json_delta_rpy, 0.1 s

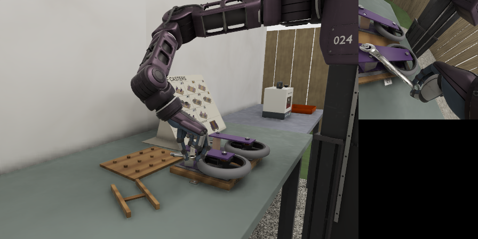R 347 -248 97, -2 1 -100, -77 64 2, 12, tips 12 25 105, 20 50 105, 5 51 105, -8 36 47, -18 36 43. Base. Camera 738 164 307, -63 -75 -21, -76 64 1

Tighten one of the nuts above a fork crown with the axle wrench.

{"arm": {"position": {"x": -0.7, "y": -0.9, "z": 0.8}, "rotation": {"roll": -0.9, "pitch": -0.9, "yaw": 0.4}, "grip": 0.01}}
